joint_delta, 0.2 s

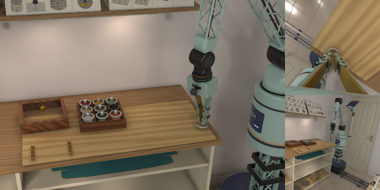R joints -9 33 140 -12 16 -7, 462 52 60, -15 -8 -99, 47 -88 0, 12. Torso joints 158. Camera 1190 1565 1066, -24 -85 -47, -97 26 2

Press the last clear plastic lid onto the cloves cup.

R528491448519560451488
